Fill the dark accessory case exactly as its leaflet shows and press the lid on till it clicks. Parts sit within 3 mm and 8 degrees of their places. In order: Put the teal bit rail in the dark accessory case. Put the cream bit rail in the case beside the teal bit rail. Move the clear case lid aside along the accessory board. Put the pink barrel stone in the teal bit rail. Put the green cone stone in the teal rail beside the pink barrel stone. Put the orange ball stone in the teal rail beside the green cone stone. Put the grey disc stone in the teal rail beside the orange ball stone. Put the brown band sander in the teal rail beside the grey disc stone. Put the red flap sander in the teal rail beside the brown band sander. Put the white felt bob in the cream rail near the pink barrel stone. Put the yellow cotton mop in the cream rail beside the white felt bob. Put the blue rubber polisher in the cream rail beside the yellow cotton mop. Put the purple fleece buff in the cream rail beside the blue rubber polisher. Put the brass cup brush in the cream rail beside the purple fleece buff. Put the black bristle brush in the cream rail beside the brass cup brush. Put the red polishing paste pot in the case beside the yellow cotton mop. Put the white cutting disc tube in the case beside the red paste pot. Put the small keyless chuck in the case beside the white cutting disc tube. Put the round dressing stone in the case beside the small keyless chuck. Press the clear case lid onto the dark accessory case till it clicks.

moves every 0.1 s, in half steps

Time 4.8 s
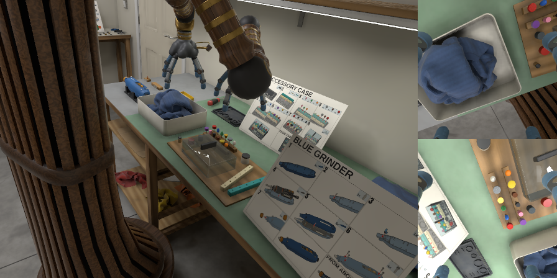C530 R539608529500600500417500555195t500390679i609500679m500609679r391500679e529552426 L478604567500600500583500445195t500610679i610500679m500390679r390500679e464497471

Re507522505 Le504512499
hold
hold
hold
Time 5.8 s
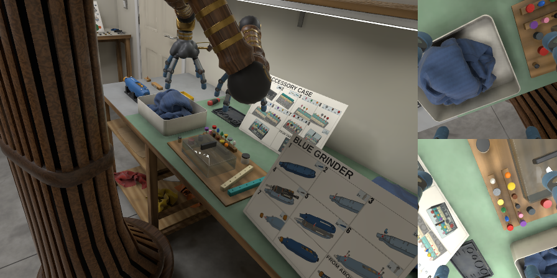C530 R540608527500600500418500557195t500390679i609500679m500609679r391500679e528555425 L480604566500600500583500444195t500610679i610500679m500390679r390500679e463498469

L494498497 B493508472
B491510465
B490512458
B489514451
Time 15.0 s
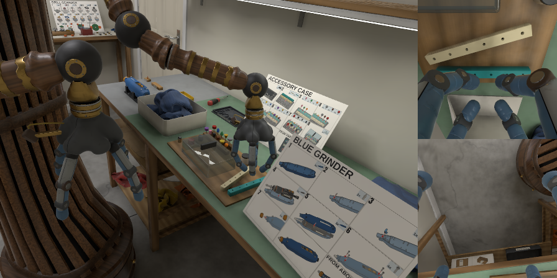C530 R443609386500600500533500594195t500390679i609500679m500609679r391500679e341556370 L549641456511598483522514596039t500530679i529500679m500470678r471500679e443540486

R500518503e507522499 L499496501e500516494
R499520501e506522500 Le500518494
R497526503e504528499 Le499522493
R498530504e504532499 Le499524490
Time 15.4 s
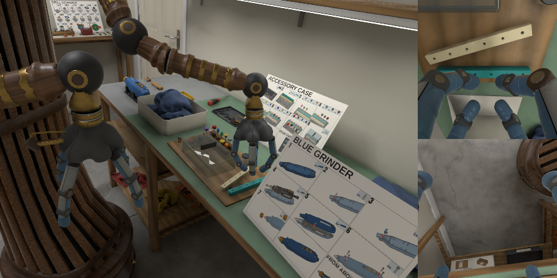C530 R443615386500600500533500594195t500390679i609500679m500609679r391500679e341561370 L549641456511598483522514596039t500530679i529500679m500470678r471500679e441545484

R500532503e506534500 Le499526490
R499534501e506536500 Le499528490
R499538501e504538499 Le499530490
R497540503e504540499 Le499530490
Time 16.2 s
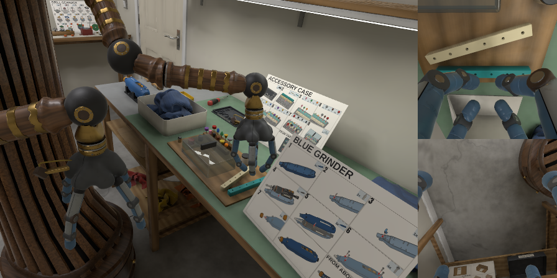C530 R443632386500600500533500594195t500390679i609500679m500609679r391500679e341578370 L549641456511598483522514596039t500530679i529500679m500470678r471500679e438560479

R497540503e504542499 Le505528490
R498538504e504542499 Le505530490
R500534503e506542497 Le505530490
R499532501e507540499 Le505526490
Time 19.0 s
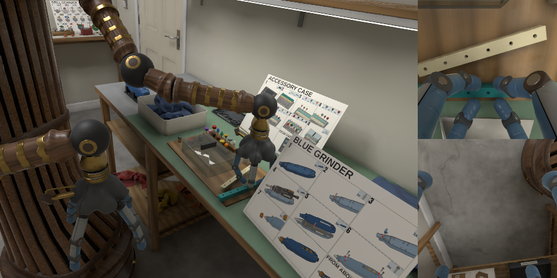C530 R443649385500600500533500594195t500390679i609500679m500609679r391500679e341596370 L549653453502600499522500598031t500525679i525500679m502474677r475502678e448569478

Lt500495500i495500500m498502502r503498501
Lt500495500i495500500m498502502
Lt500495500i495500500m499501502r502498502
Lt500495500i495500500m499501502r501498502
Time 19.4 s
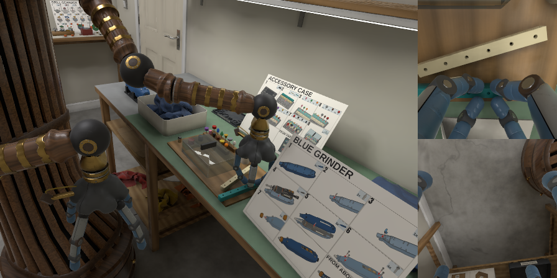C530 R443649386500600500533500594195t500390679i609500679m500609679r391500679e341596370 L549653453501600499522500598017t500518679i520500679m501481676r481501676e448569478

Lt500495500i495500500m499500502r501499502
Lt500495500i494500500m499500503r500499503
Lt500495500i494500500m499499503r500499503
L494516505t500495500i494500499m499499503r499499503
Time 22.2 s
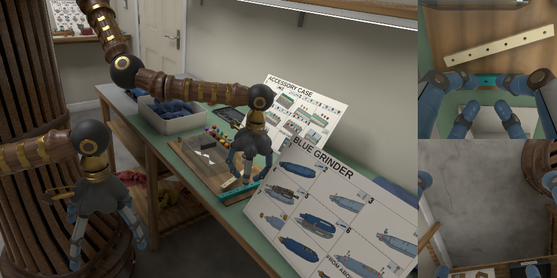C530 R443649386500600500533500594195t500390679i609500679m500609679r391500679e341596370 L543644449501600500522500598040t500530679i530500679m500470679r471500679e441568473

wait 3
L499498501
hold
L497496503
hold
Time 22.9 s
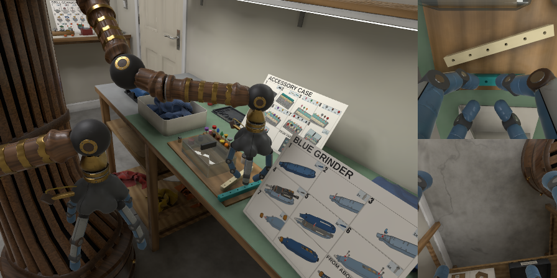C530 R443649386500600500533500594195t500390679i609500679m500609679r391500679e341596370 L543644449500600500522500598040t500530679i530500679m500470679r471500679e441568473

hold
hold
L499510501
L497522500
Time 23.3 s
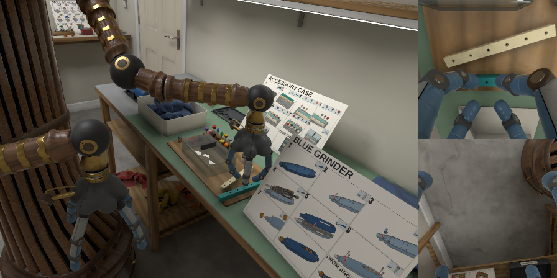C530 R443649386500600500533500594195t500390679i609500679m500609679r391500679e341596370 L543646448500600500522500598040t500530679i530500679m500470679r471500679e441569473

L497530500499500501500
L497532500
L497530503
L497526503
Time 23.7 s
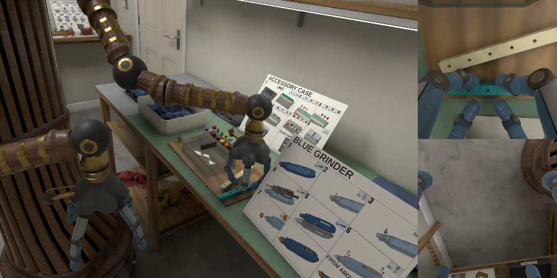C530 R443649386500600500533500594195t500390679i609500679m500609679r391500679e341596370 L543653448500600500522500598040t500530679i530500679m500470679r471500679e442570475

L500520503
L499514501
L497506503
hold
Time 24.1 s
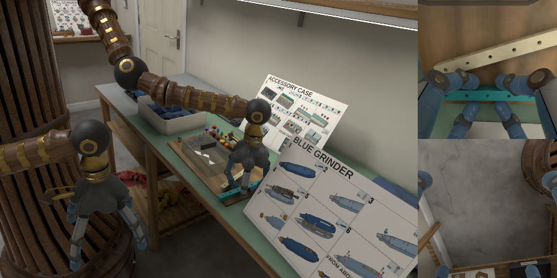C530 R443649386500600500533500594195t500390679i609500679m500609679r391500679e341596370 L543656448500600500522500598040t500530679i530500679m500470679r471500679e443571476

hold
hold
L500498503t500495500i495500500m500505500r505500500
hold
Lt500495500i495500500m500505500r505500500
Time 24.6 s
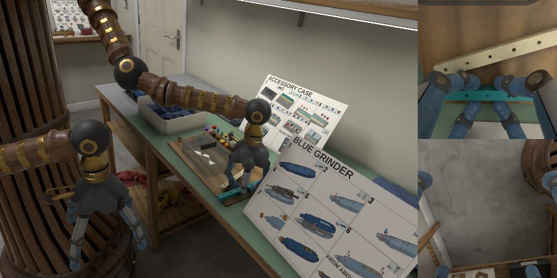C530 R443649386500600500533500594195t500390679i609500679m500609679r391500679e341596370 L543656448500600500522500598036t500527679i528500679m500472679r473500679e443571476

Lt500495500i494500500m500505500r505500500
Lt500497500i497500500m500505500r501500500
Lt500498499i497500499m501503499r503501499
Lt500496497i493500496m501507496r508501496
Lt500493496i489499494m501511494r513501494
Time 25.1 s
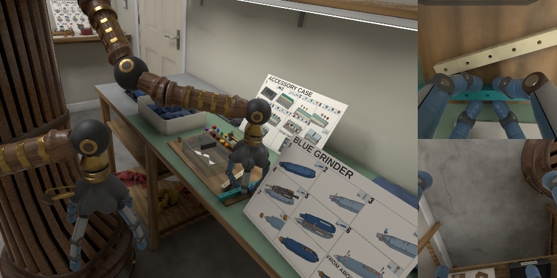C530 R443649386500600500533500594195t500390679i609500679m500609679r391500679e341596370 L543656448500600500522500598027t500523679i523501679m499477679r476499679e443571476

Lt500492496i488499494m501511494r513501494
Li490498494r511502494
hold
Li491497495r510504494
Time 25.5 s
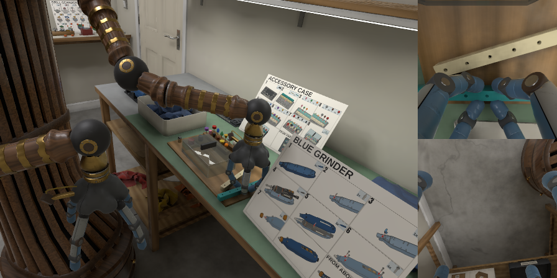C530 R443649386500600500533500594195t500390679i609500679m500609679r391500679e341596370 L543656448500600500522500598024t500522678i522502678m498478678r478498678e443571476

Lm503508496r510504495
L498488504e505490493
L500470508e502488490
L502452523500498500500e499492493
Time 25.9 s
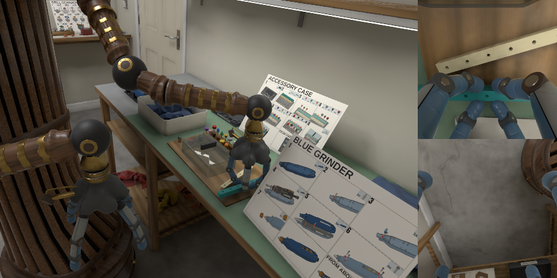C530 R443649386500600500533500594195t500390679i609500679m500609679r391500679e341596370 L543651449500600499521501598024t500522678i522502678m498478678r478498678e442570475

L502444544i491496496r510505495e497496497
L504444567500492500500e497502500
L504448585501486499500e498506504
L502454598501480499500e500510508
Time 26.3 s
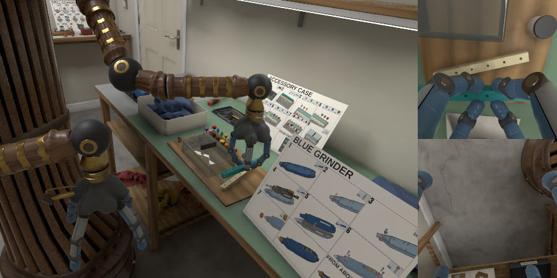C530 R443649386500600500533500594195t500390679i609500679m500609679r391500679e341596370 L544640464501600499514500599024t500522678i522501678m498478678r478498678e440571474

L499460603501476499500i491495496m504508496r510506495e502510511
L494468607503474500500e504512513
L490476609503472500500e505512514
L486480607501470499500e502514514
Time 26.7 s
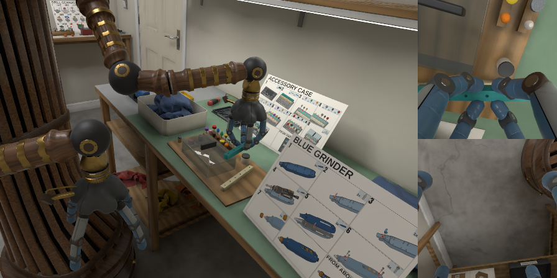C530 R443649386500600500533500594195t500390679i609500679m500609679r391500679e341596370 L543633487502600500493500600025t500522678i522501678m498478678r478498678e438575477

L483482607501468499500i491494495m505508496r510507495e503514516
L482484608501468499500e503514516
L480488609503466497500e505512517
L477490606503464497500e505512517
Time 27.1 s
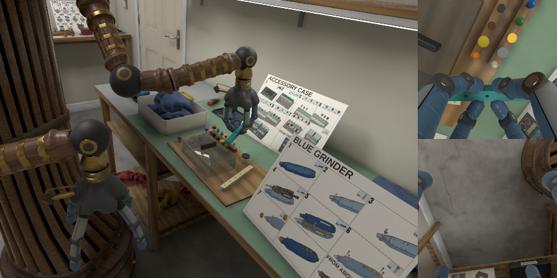C530 R443649386500600500533500594195t500390679i609500679m500609679r391500679e341596370 L539630511505600502468500595025t500522678i522501678m498478678r478499678e438578480

L476492605501464499500e509510519
L477496606500464497500e513508518
L477496606500464497500e515508519
L476498605500464497500e516506521
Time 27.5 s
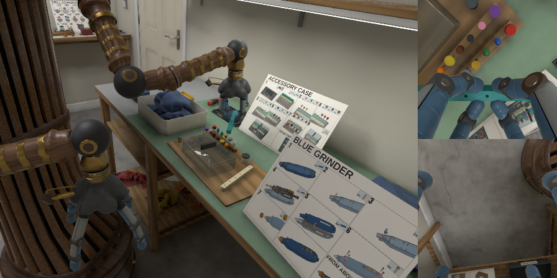C530 R443649386500600500533500594195t500390679i609500679m500609679r391500679e341596370 L535629534506600503443501582025t500522678i522501678m498478678r478499678e440581484

L476498605502464496500e520504522
L479500605502464496500i491494496m506508496r510508495e524502524
L480502607500464497500e531500529
L484502608499464496500e537498532
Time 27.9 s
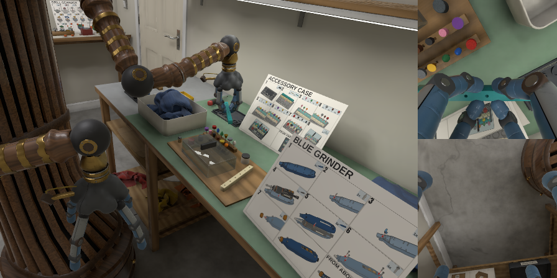C530 R443649386500600500533500594195t500390679i609500679m500609679r391500679e341596370 L530630557508600505423503564025t500522678i522501678m498478678r478499678e445582489

L487504608499466496500e539496535
L490506609499468496500e543494539
L496510609502468496500e546492545
L506512608502470496500e550490549
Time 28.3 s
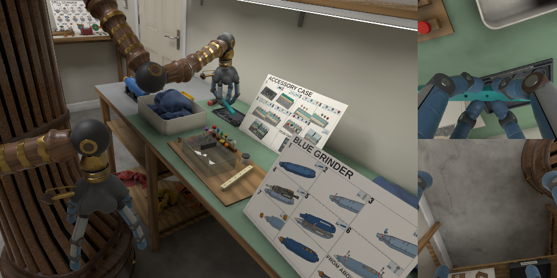C530 R443649386500600500533500594195t500390679i609500679m500609679r391500679e341596370 L529632581510599506410506543025t500522678i522501678m498478678r478499678e454580498

L519514604499472496500t499493496i491493495m507508496e555486558
L530520599499474496500e556482562
L543524593500476494500e555480564
L551530581502480496500e549480563
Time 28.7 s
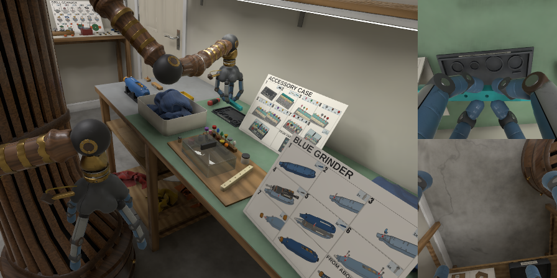C530 R443649386500600500533500594195t500390679i609500679m500609679r391500679e341596370 L537637602511599507403509524025t500522678i522501678m499478678r478499678e467576512

L553536565502484496500e541482560
L547540546502490496500
L538542527
L526540514
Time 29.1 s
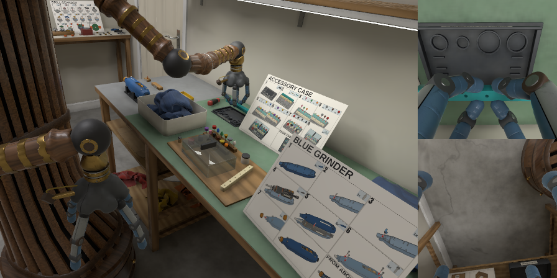C530 R443649386500600500533500594195t500390679i609500679m500609679r391500679e341596370 L547646611511599507402509518025t500522678i522501678m499478678r478499678e474574524

L514536506
L506524500
L499510499
hold
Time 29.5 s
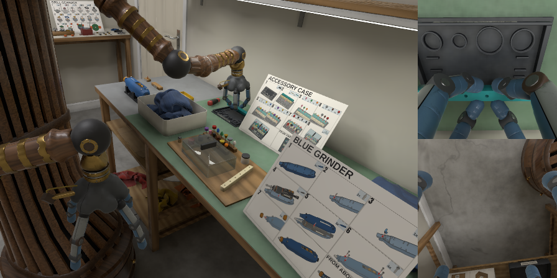C530 R443649386500600500533500594195t500390679i609500679m500609679r391500679e341596370 L548651612512599508402510518025t500522678i522501678m499478678r478499678e474575526

L499498499
hold
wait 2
L499502501
L500508500
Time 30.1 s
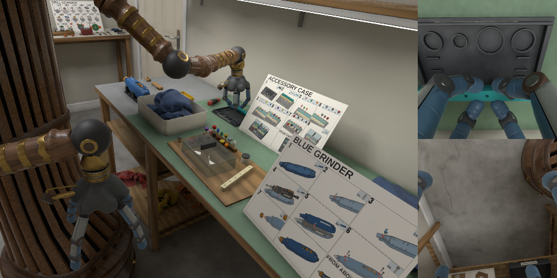C530 R443649386500600500533500594195t500390679i609500679m500609679r391500679e341596370 L548651612512599508402510518025t500522678i522501678m499478678r478499678e473575526

L500510500499498499500
L499508501
L499508501
L499508501
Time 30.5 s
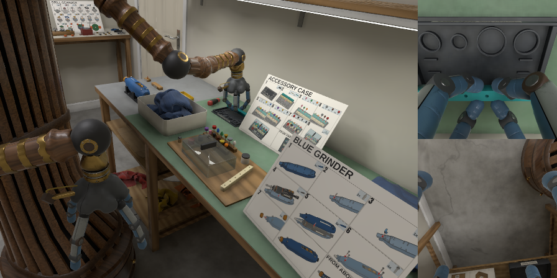C530 R443649386500600500533500594195t500390679i609500679m500609679r391500679e341596370 L549654612512599508402511517025t500522678i522501678m499478678r478499678e473576527

L497506503
L496502504
L494502503
L496502501
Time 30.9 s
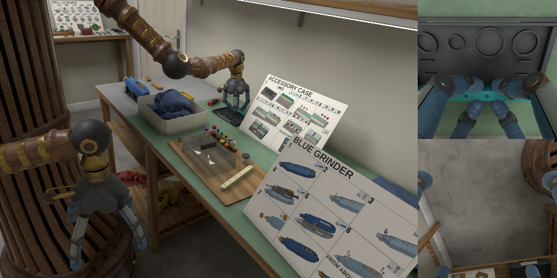C530 R443649386500600500533500594195t500390679i609500679m500609679r391500679e341596370 L548655612512599508402511517025t500522678i522501678m499478678r478499678e473576528

Le504494499
L499500499
L497500497
L494500497
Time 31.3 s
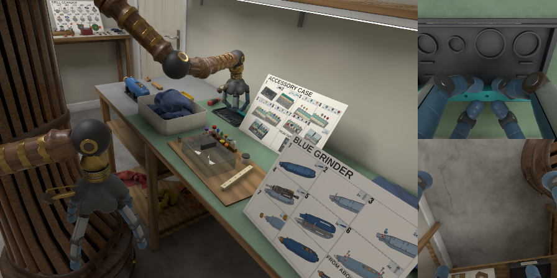C530 R443649386500600500533500594195t500390679i609500679m500609679r391500679e341596370 L548655612512599508402511517025t500522678i522501678m499478678r478499678e473576527

hold
L496500498
hold
L497500500t499494497i493496497m504507497r508504496
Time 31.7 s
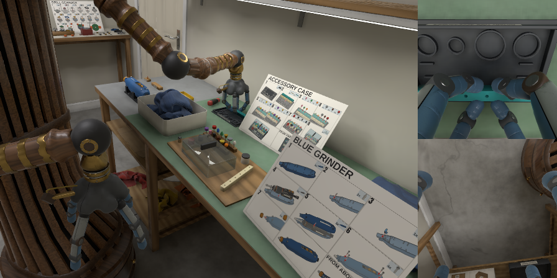C530 R443649386500600500533500594195t500390679i609500679m500609679r391500679e341596370 L548656612513599508402511517025t500522678i522501678m499478678r478499678e473576527

L499500501t500498499i498498499m502502499r503502499
Lt500501500i501500500m500499500r499500500
Lt500502500i501500500r499501500
Lt500502500i502500500m501498500r498501500
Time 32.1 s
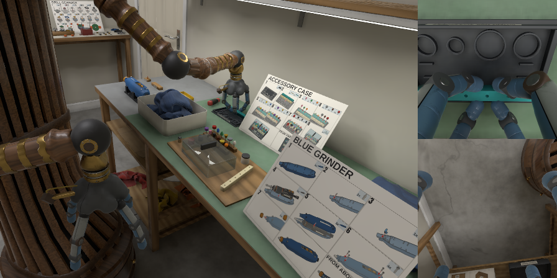C530 R443649386500600500533500594195t500390679i609500679m500609679r391500679e341596370 L548656612512599508402511517028t500524678i523501678m498476678r476498678e473576527

Lt500502500i502499500r498501500
Lm501498500
hold
hold
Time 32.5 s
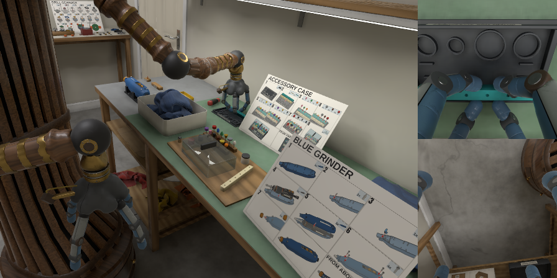C530 R443649386500600500533500594195t500390679i609500679m500609679r391500679e341596370 L548656612512599508402511517032t500526678i525501678m498474678r474498679e473576527

L497494500
L497490500
L500486500
L499488501i501500500r499500500
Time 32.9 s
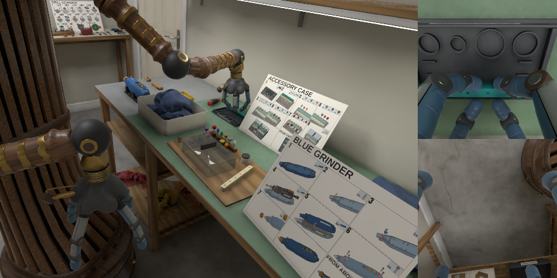C530 R443649386500600500533500594195t500390679i609500679m500609679r391500679e341596370 L548654612512599508402511517032t500526678i525500678m499474678r474499679e473576527

L497492500t500501500i502500500m501499500r499501500
Lr498501500
hold
Lt500501501i501500501m501499501
L499496501
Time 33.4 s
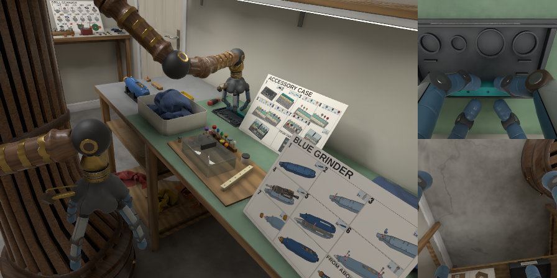C530 R443649386500600500533500594195t500390679i609500679m500609679r391500679e341596370 L548653612512599508402511517035t500527679i527500679m500473679r473499679e473576527

L497480500
L495460494t500502500i502500500m500498500r498501500
L491448475
L487442455500496500500t500502500m500498500e497486452
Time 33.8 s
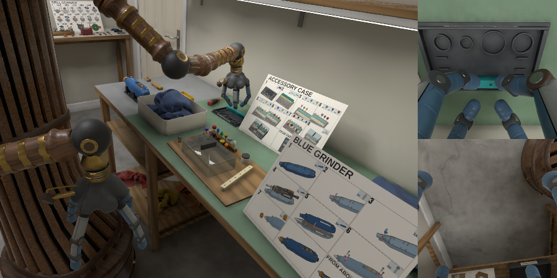C530 R443649386500600500533500594195t500390679i609500679m500609679r391500679e341596370 L547645608513599508402511517038t500529679i529500679m500471679r471500679e473575523

L482444433499486501500e491482433
L478450412497476503500e483482424
L477460405497470503500e476482419
L477468405497466503500e476480422
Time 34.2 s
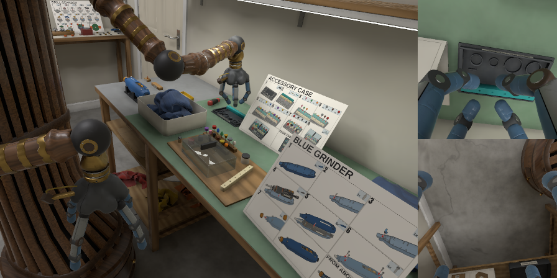C530 R443649386500600500533500594195t500390679i609500679m500609679r391500679e341596370 L542635590511599508401511498040t500530679i529500679m500471679r471500679e469571507

L481474407494466503500e475478428
L486480410494464503500e478474434
L492486413496464504500e480472442
L497490416496464504500e483472448
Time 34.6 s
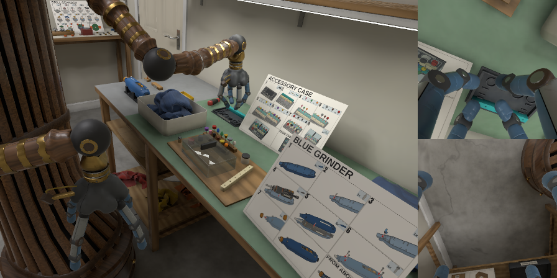C530 R443649386500600500533500594195t500390679i609500679m500609679r391500679e341596370 L539631570507599508405509471040t500530679i529500679m500471679r471500679e463566491

L503492422497464503500e485472454
L504496424497464503500e487472458
L505496425497464503500e488472463
L505496428499464501500e488472465
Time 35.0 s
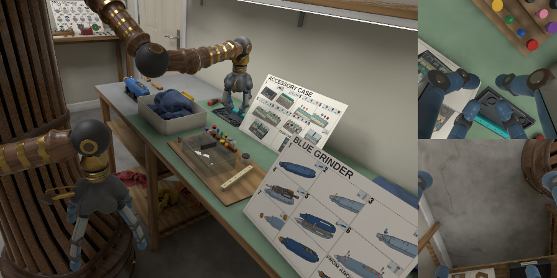C530 R443649386500600500533500594195t500390679i609500679m500609679r391500679e341596370 L541630553504600508416508446040t500530679i529500679m500471679r471500679e459561481

L505496428499464501500
L505496428499464501500
L504496429499466501500
L504496429499466501500
